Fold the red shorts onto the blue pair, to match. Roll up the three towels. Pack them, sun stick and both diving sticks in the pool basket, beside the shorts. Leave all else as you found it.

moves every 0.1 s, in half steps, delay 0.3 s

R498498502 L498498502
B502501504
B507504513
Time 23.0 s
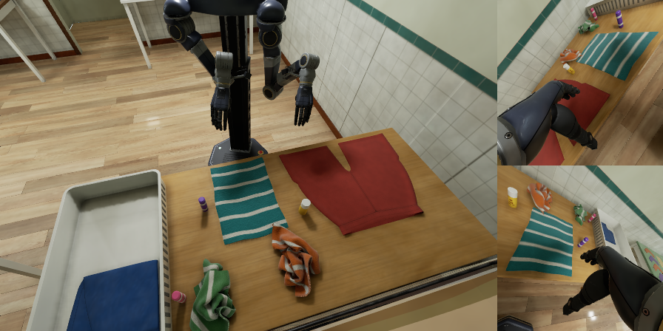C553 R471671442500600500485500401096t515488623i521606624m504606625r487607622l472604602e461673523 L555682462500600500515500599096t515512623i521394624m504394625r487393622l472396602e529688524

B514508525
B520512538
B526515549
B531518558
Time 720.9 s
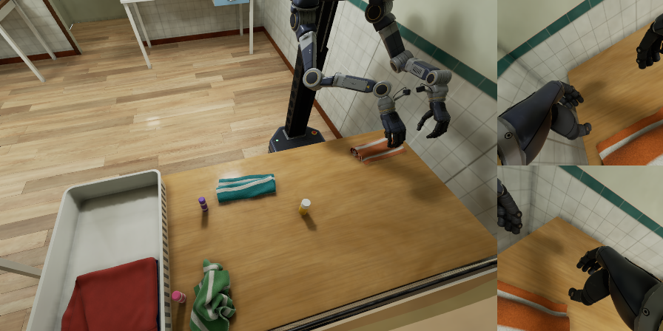C553 R655689427520598491526486404040t515519624i521574626m504574625r488575621l472577610e571660500 L701689442486597481474515595046t515484625i521423625m504423626r488422622l473421610e705667554

R424502510501500504500t500502500i500496500m500497500r500498500 L476492560496500499500
R423502511501500504500t500505499i500496499m500499500r500498500e453518520 L477490562496500499500e478528548
R421502511501500504500t501514496i500492498m500496499 L475490565498500498500e475526546
R421500511501502504500t500501500i500499500m500500501 L475490563498500498500e467526546
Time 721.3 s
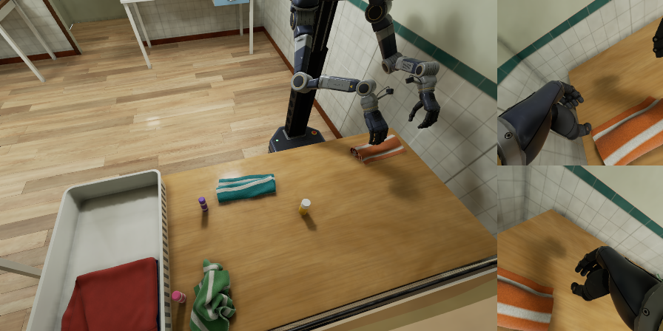C553 R637690429518598492526487404019t516531624i521565625m504565625r488564621l472566610e559667505 L696686456488597478474518595046t515484625i521423625m504423626r488422622l473421610e700675565

R423500513501502504500t500505498i500496499m500498499 L475492563496502499500e461526545
R424502510501500504500t499492503i500504502m500500501 L475492563496500499500
R423502511501500504500i500503501 L475492563498500498500
R423500511501500504500 L475492563498502498500
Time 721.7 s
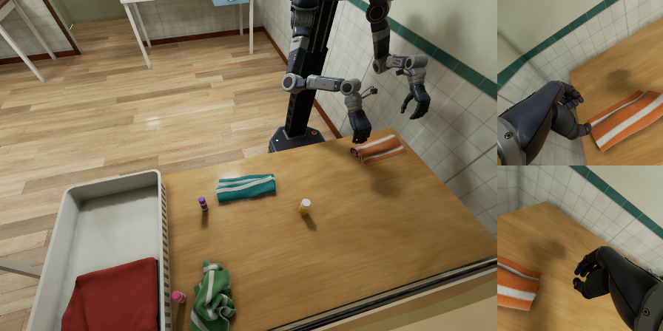C553 R620690432515599492526488404009t516537622i521559624m504563625r488563621l472564610e550671512 L690684469489596474474522594046t515484625i521423625m504423626r488422622l473421610e692681577

R429502511501500504500 L478492558498500498500
R457500507 L485494536
R486498503
hold
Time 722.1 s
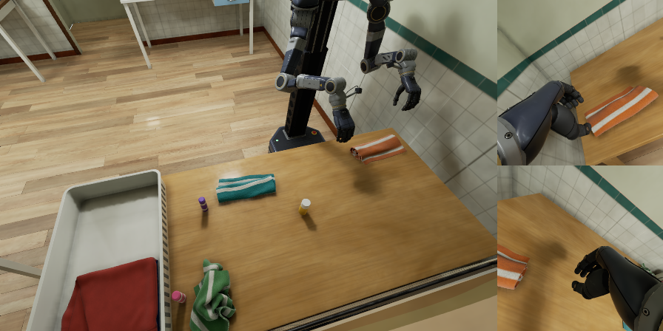C553 R603691434512599492526489404015t515532625i521562625m504562625r488563621l472564610e543675519 L685682483490595471474526593046t515484625i521423625m504423626r488422622l473421610e676687586

hold
R500500502
hold
L499496504
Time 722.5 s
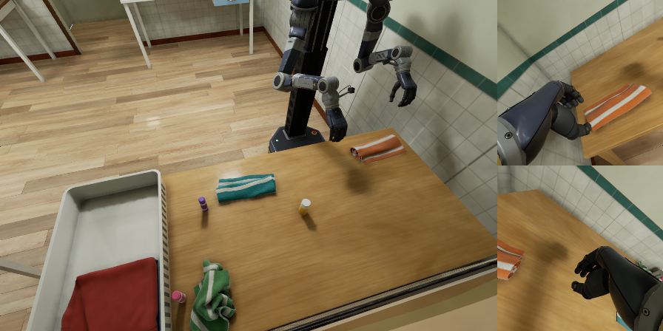C553 R599691434511599492526489404016t515532625i521562625m504562626r488563621l472564610e543675520 L684682485490595471474526593046t515484625i521423625m504423626r488422622l473421610e675687586

L499498504
hold
hold
R500498502
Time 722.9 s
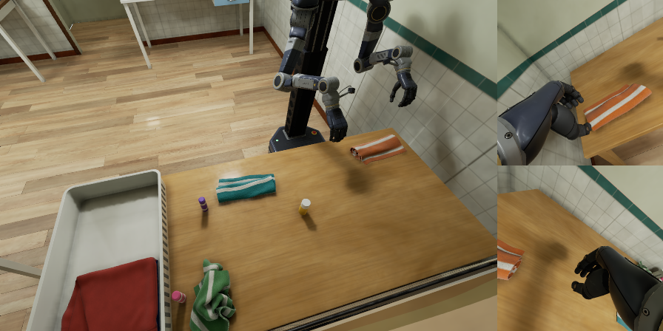C553 R599691434511599492526489404016t515532625i521562625m504562626r488563621l472564610e543675520 L684682486490595471474526593046t515484625i521423625m504423626r488422622l473421610e675687586

hold
B501499500
B502495500
L498498502 B505489500
L496498501 B508484500
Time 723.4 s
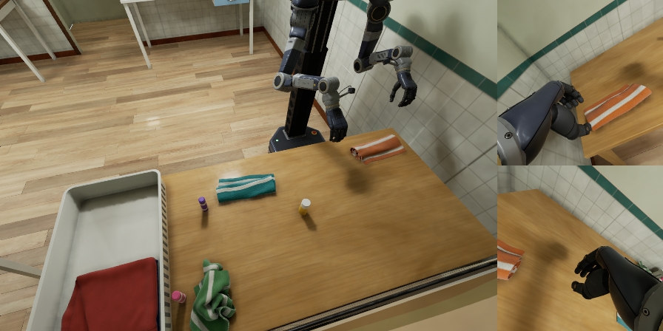C553 R599691434511599492526489404016t515532625i521562625m504562626r488563621l472564610e543675520 L684682486490595471474526593046t515484625i521423625m504423626r488422622l473421610e674687586

B510479500
B512474500
B515468500
B518464500
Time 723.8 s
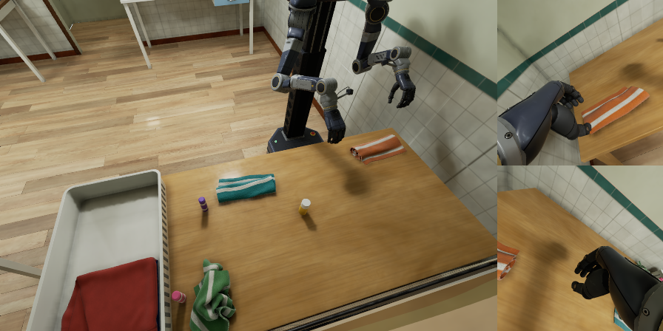C553 R594691429511599492526489404016t515532625i521562625m504562626r488563621l472564610e537675515 L679682481490595471474525593046t515484625i521423625m504423626r488422622l473421610e669687582

B519460500
B521456500
B523451500
B525448500
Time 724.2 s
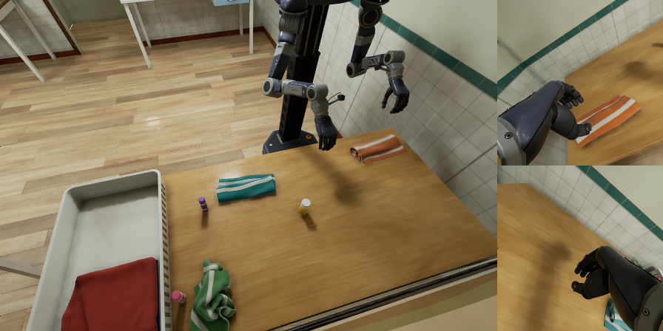C553 R581691418511599492526489404016t515532625i521562625m504562626r488563621l472564610e524675504 L665682470490595471474525593046t515484625i521423625m504423626r488422622l473421610e656687570

B526445500
B527442500
B529440500
B530439500
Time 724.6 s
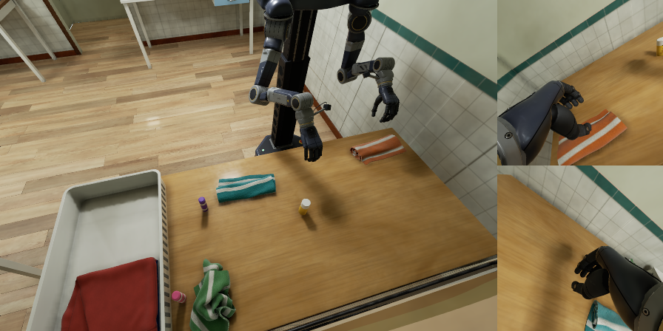C553 R561691401511599492526489404016t515532625i521562625m504562626r488563621l472564610e505675487 L646682453490595471474525593046t515484625i521423625m504423626r488422622l473421610e636687553

B530437500
B530436500
B531435500
B531435500
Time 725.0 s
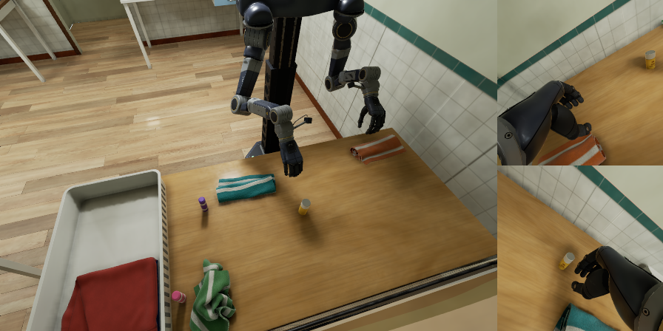C553 R538691381511599492526489404016t515532625i521562625m504562626r488563621l472564610e482675467 L623682433490595471474525593046t515484625i521423625m504423626r488422622l473421610e613687534

B531436500
B530437500
B530438500
B529440500
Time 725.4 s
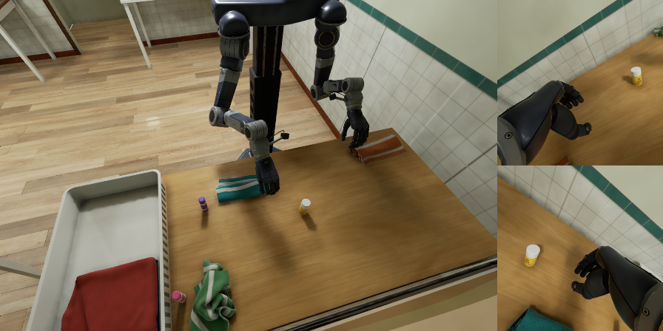C553 R514691360511599492526489404016t515532625i521562625m504562626r488563621l472564610e457675446 L598682412490595471474525593046t515484625i521423625m504423626r488422622l473421610e589687513

B528442500
B526445500
B525448500
B523451500
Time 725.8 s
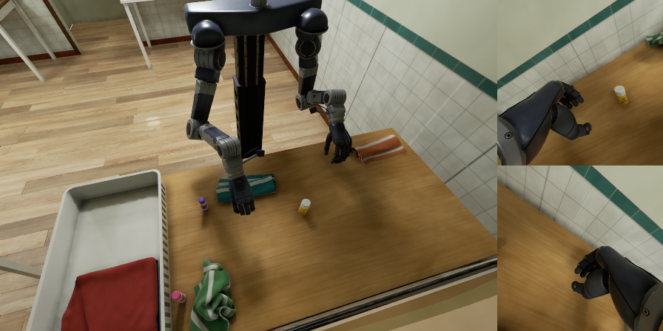C553 R491691340511599492526489404016t515532625i521562625m504562626r488563621l472564610e435675426 L576682392490595471474525593046t515484625i521423625m504423626r488422622l473421610e566687493

B521455500
B519459500
B518463500
B516468501
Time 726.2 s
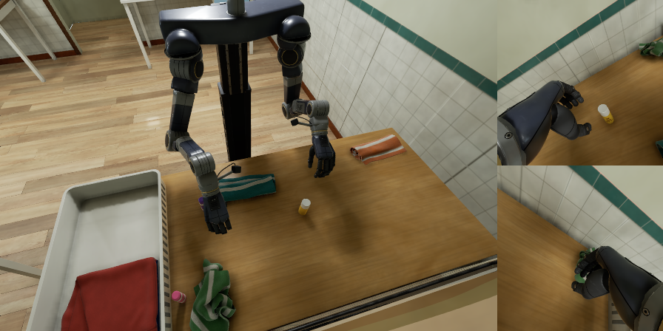C553 R473691324511599492526489404016t515532625i521562625m504562626r488563621l472564610e416675410 L557682376490595471474525593046t515484625i521423625m504423626r488422622l473421610e548687477

B513473501
B510478500
B508484500
B505489500
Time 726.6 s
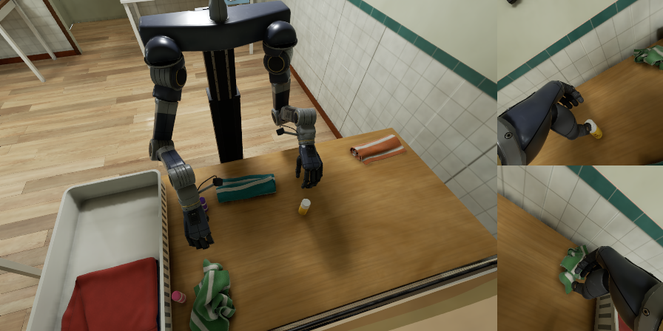C553 R460691313512599492526490404016t515532625i521562625m504562626r488563621l472564610e404675400 L545682365490595471474525593046t515484625i521423625m504423626r488422622l473421610e536687466

B503494500
hold
hold
hold
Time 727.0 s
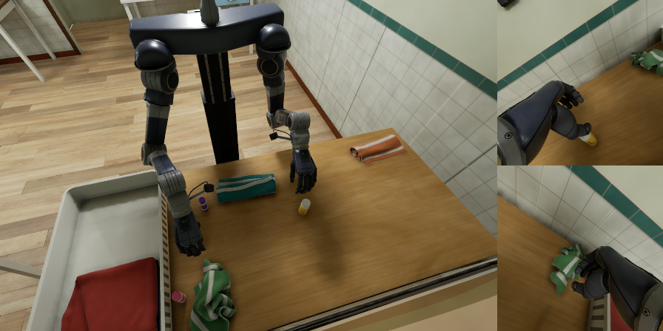C553 R456691310511599492526489404016t515532625i521562625m504562626r488563621l472564610e400675396 L540682362490595471474525593046t515484625i521423625m504423626r488422622l473421610e531687463

hold
hold
R499518494t500497500i500503500m500503500r500503500l500504500
R499536488502500500500t500495500i500505500m500505500r500505500l500505500
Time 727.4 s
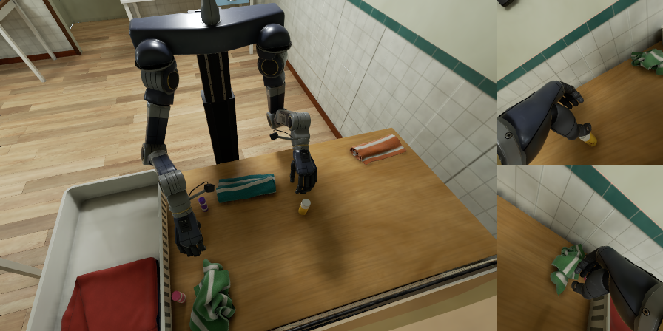C553 R457691310511599492526489404016t515532625i521562625m504562626r488563621l472564610e400675396 L541682362490595471474525593046t515484625i521423625m504423626r488422622l473421610e531687462

R501542487
R499540488
R499540488500500502500
R499540486502500502500
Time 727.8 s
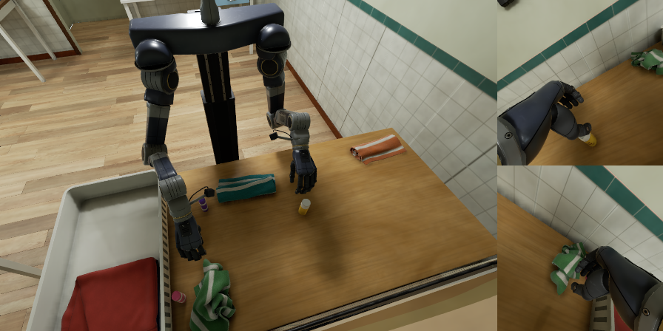C553 R456697307511599493526490404024t515527625i521566625m504567626r488567621l472569610e400676396 L541682362490595471474525593046t515484625i521423625m504423626r488422622l473421610e531687462

R499540486
R499540486
R499542488500500500500
R499538488502500502500
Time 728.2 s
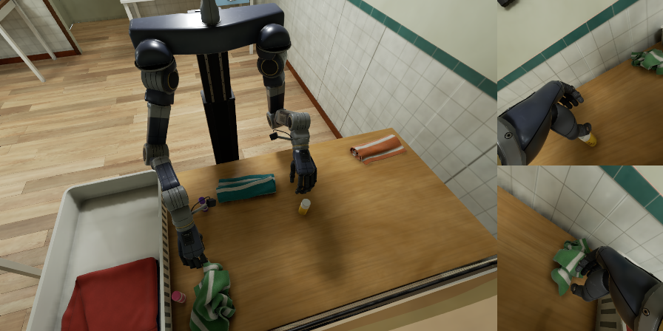C553 R456707304511599495526492404026t515527625i521567625m504567626r488568621l472569610e402676396 L541682362490595471474525593046t515484625i521423625m504423626r488422622l473421610e531687462

R498522492
hold
hold
hold
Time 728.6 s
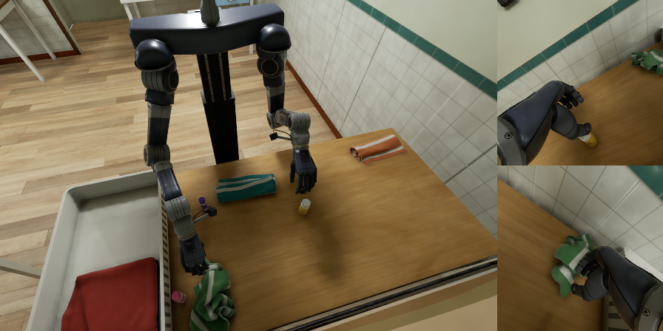C553 R456715301510599496527494404026t515527625i521567625m504567626r488568621l472569610e403676395 L541682362490595471474525593046t515484625i521423625m504423626r488422622l473421610e531687462

hold
R500520498
R501542494
R501544494502500500500
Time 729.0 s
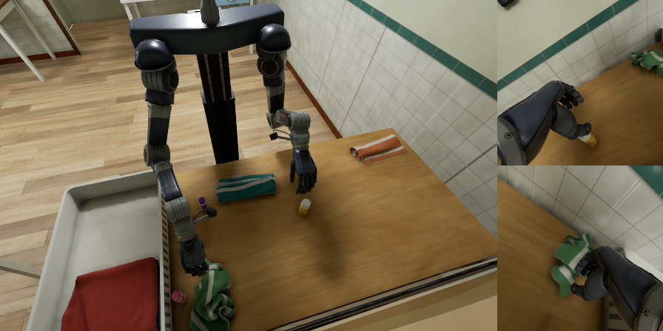C553 R456715301510599496527493404026t515527625i521567625m504567626r488568621l472569610e403676395 L541682362490595471474525593046t515484625i521423625m504423626r488422622l473421610e531687462

R499536494e500494492
R500528498
R498524502
R498520502
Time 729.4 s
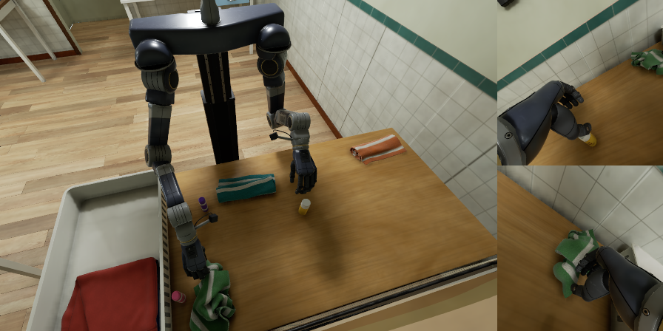C553 R456724300510599497527495404026t515527625i521567625m504567626r488568621l472569610e404675394 L541682362490595471474525593046t515484625i521423625m504423626r488422622l473421610e531687462

R500518502
R500514502
R498510502
R498506502
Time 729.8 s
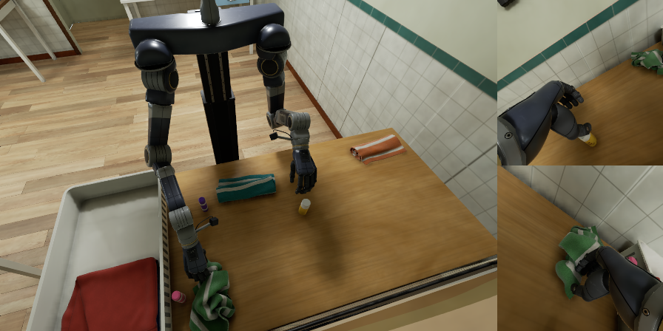C553 R456729299510599497527494404026t515527625i521567625m504567626r488568621l472569610e404675394 L541682362490595471474526593046t515484625i521423625m504423626r488422622l473421610e531687462

hold
hold
hold
R498504502
R498506502
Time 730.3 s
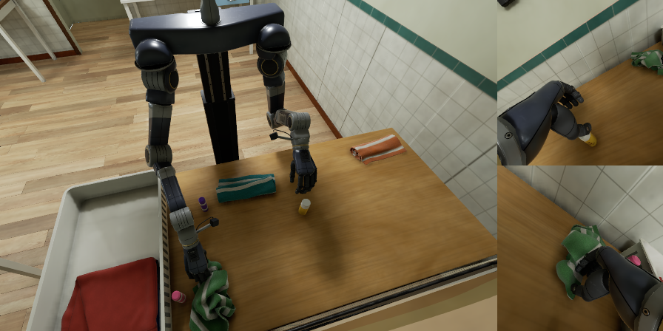C553 R456730299510599496527494404025t515527625i521567625m504567625r488568621l472569610e405676394 L541682362490595471474525593046t515484625i521423625m504423626r488422622l473421610e531687462

hold
hold
R498506502i500501501
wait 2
Ri500502500
Rt500506500i500495500m500495500r500496500l500495500
Rl500494500
Rt500506500i500494500m500495500r500495500l501494500
Rt500506500i500493500m500495500r500495500l501494500
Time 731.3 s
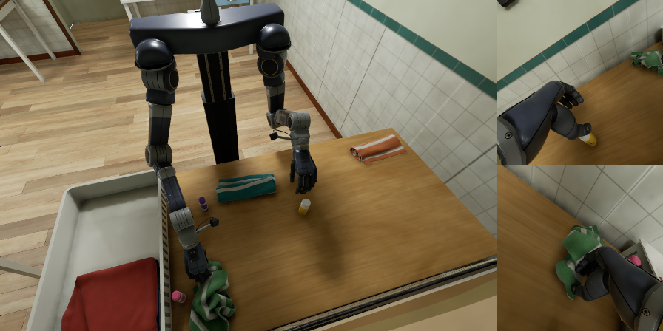C553 R456730299511599496527493404025t515527625i521566625m504567625r488568621l472569610e405676394 L541682362490595471474526593046t515484625i521423625m504423626r488422622l473421610e531687462

Rt500506500i500492500m500495500r500495500l500494500
R499508506t500506500i500492499m500494500r500495500l500494500
Rt500506500i499490499m500494500r500495500l500494500
Rt500506500i499491499m500494500r500495500l500494500
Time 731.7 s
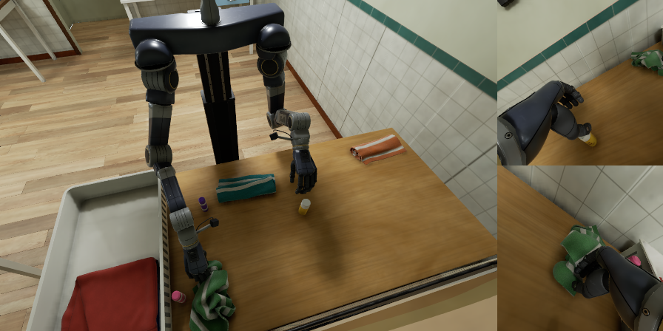C553 R456730299511599496526493404011t515534625i521561627m504560626r488561621l473561610e405676394 L541682362490595471474525593046t515484625i521423625m504423626r488422622l473421610e531687462

Rt500508499i500496498m500494499r500495500l500494499
Rt500506499m500494499r500495500l500495499
R501508504t501503498m500493499r500495500
Rt502511496i499492498m500497498r500494500
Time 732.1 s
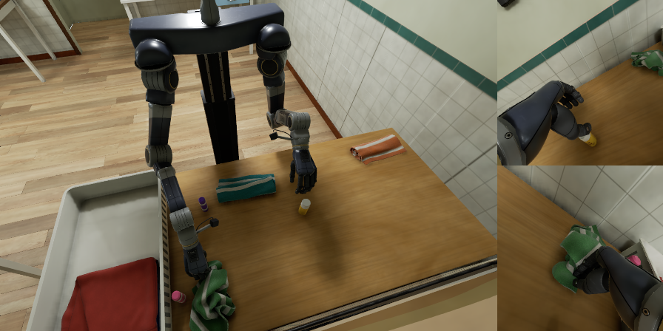C553 R456730299510599496526494404001t514538626i521555627m504554626r488555622l472553610e405676394 L541682362490595471474526593046t515484625i521423625m504423626r488422622l473421610e531687462

Rt503523491i499487496m501495496
Rt504534485i498482493m501492495
Rt505536483i498482492m501491495
hold
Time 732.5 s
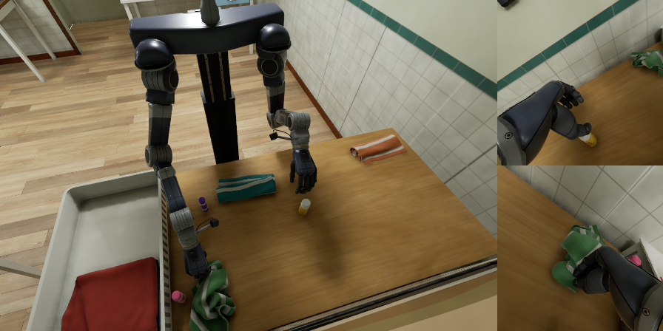C553 R456730299510599496526494404000t514538625i521553626m504552626r488548622l472549609e405675394 L541682362490595471474525593046t515484625i521423625m504423626r488422622l473421610e531687462

Rt504534483
hold
Ri498481492
hold
R501506504
hold
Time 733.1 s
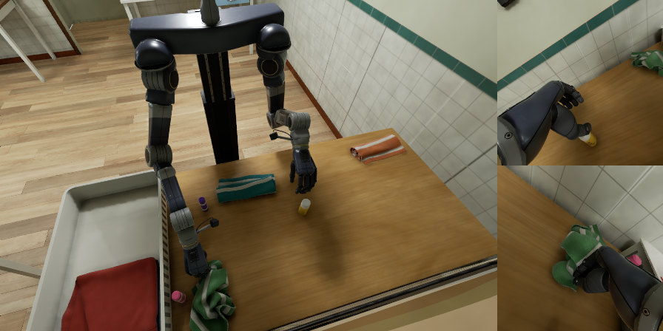C553 R456730299510599497526494404000t515540625i521553626m504551625r488547622l472549609e405675394 L541682362490595471474526593046t515484625i521423625m504423626r488422622l473421610e531687462

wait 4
R501494504500500500500
R504490507
R506486511
R509480512t504534483
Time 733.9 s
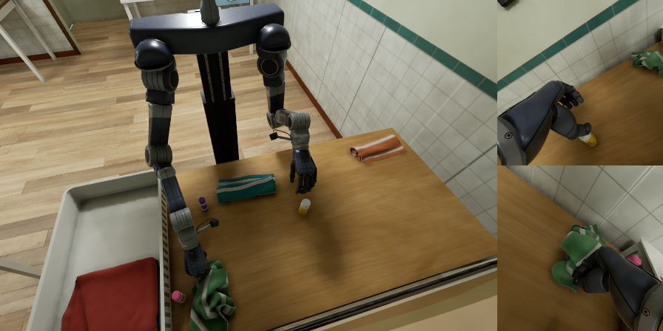C553 R456730299510599496526494404000t515540625i522552626m504551625r488547622l472549609e405676394 L541682362490595471474525593046t515484625i521423625m504423626r488422622l473421610e531687462

R508478510
R509478512t504525487
R511478514498500500500
R514480515
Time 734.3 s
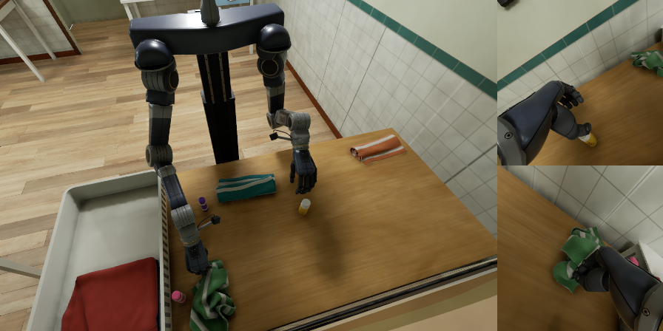C553 R458726301510599497526494404000t514549622i522551626m504549624r488547622l472549609e405676395 L541682362490595471474525593046t515484625i521423625m504423626r488422622l473421610e531687462

R518480517
R523478520498500498500
R527478523
R530478524498500500500
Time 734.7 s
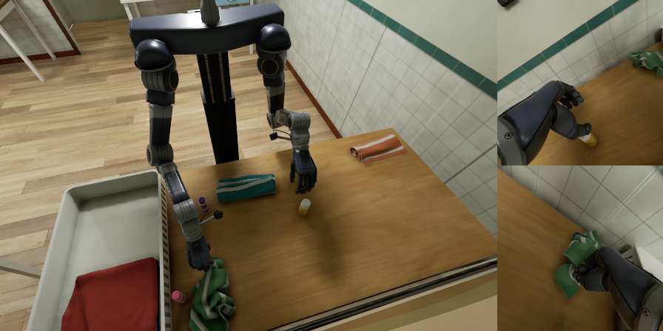C553 R461722304510599496526493404000t514550622i522551626m504549624r488547622l472549609e405677397 L541682362490595471474525593046t515484625i521423625m504423626r488422622l473421610e531687462

R532478526498500500500t503511495i498490496m500497499r500504500l500504500
R532478526498500498500t501505497i499494498m499499500
R532478524t500499499i499497499m499501501
R532478524498500500500t500496500i499498499m499502501
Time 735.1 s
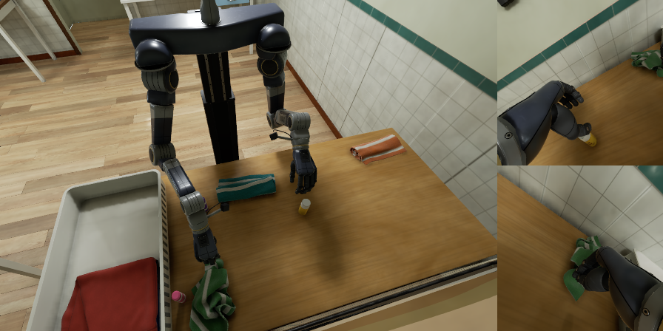C553 R468717309510599494526491404000t514550622i523551626m504549624r488547622l472550609e407679399 L541682362490595471474525593046t515484625i521423625m504423626r488422622l473421610e531687462

R532478524498500500500t500497500
R532478526498500498500t500499500
R532476526i500498500
R536476525e506496489
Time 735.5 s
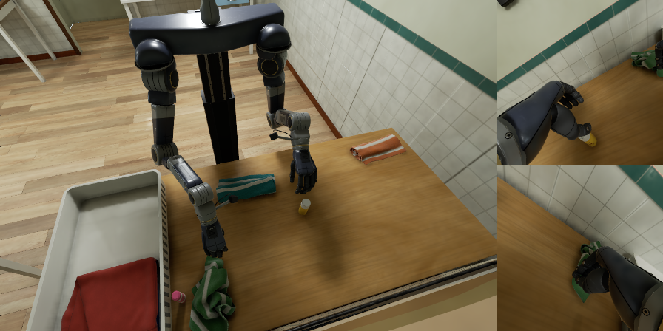C553 R475713314511599492526490404000t514546622i523552626m503550625r488550622l472553609e409680400 L541682362490595471474525593046t515484625i521423625m504423626r488422622l473421610e531687462

R536476523498500500500t500499500e507494486
R536476525
R538476526498500498500
R536476525i500499500
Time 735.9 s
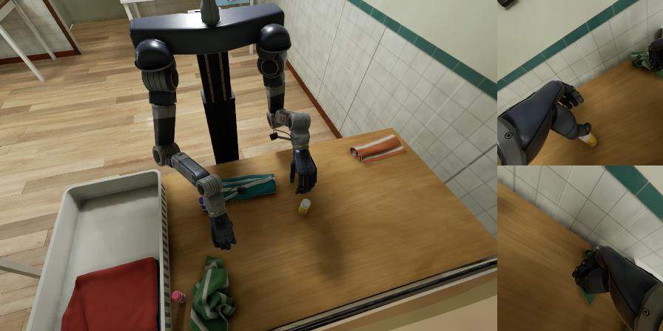C553 R483707319511599491526488404000t514546622i523552626m503550625r488550622l472553609e411679399 L541682362490595471474525593046t515484625i521423625m504423626r488422622l473421610e531687462

R520484516
R505494505
hold
hold
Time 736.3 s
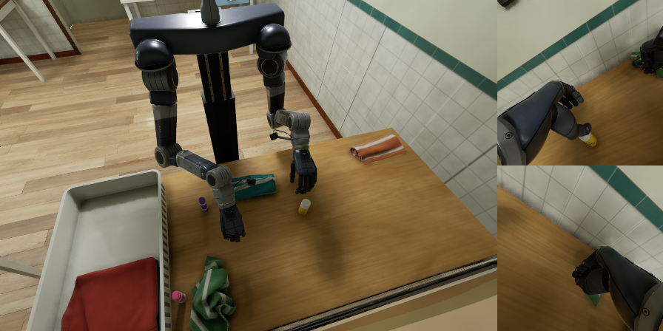C553 R490703324512599490526487404000t514545622i523551626m503551625r488550622l472553609e414679397 L541682362490595471474525593046t515484625i521423625m504423626r488422622l473421610e531687462

R482500492i500501500r500501500
R466502483t500494500i501504501m499505501r499506500l499505501
R461504480500498500500t499483501i501514502m499514502r500510500l499511501
R461504480t500477501i501520502m500515501r500519500l500518500
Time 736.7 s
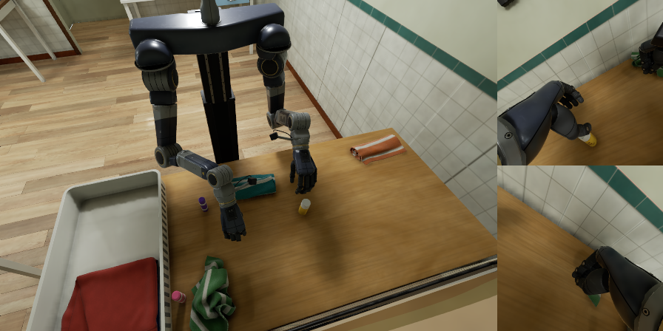C553 R488703323512599490526487404000t513545622i523551626m503551625r488551622l472553609e414679397 L541682362490595471474525593046t515484625i521423625m504423626r488422622l473421610e531687462

R461508480i500515500m500515500r500515500
R465510479502500500500t501491500i499511498m501509499
R467510479t501497500i498506498r500503500l501504500
R467510479
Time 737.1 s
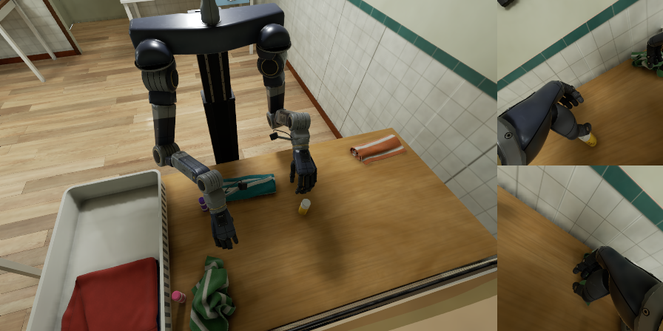C553 R480705318512599490527487404028t513524623i524566628m502567626r487568622l472570609e410679399 L541682362490595471474525593046t515484625i521423625m504423626r488422622l473421610e531687462

R467512479500500502500t501500501m501500500e484494493
R467514479
R471514480t501501501i500499500
R471516480i499499500
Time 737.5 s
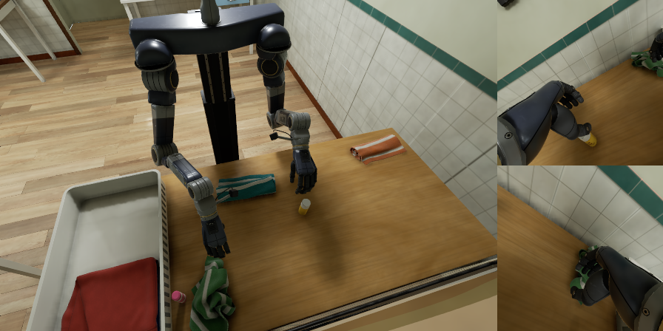C553 R473707313511599491527489404036t514521623i522572626m503572626r487571622l473573609e408679399 L541682362490595471474525593046t515484625i521423625m504423626r488422622l473421610e531687462

R473516477t501501500
R473518477
R475522479498500498500
R478524482
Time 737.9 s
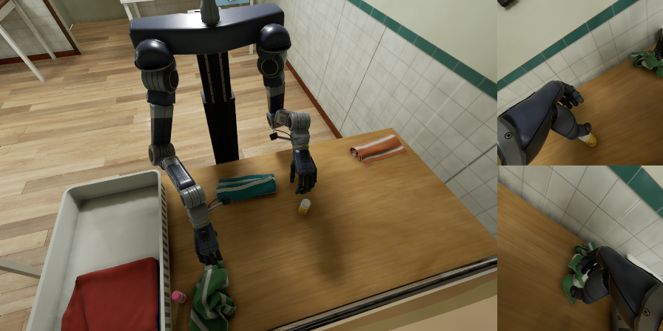C553 R466711307511599491527489404035t515522624i521571626m504572626r487571622l473574609e406678398 L541682362490595471474525593046t515484625i521423625m504423626r488422622l473421610e531687462

R488514490
R495502497
hold
hold
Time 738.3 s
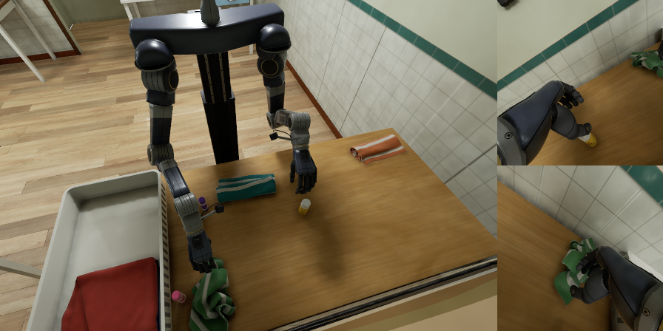C553 R462716303512599491527488404034t515522624i521571626m504572626r487571622l473574609e405678398 L541682362490595471474525593046t515484625i521423625m504423626r488422622l473421610e531687462

R497516507508500498500
R496534509516500499500
R495536507518500498500
R497530505516500497500
R498524502510500500500
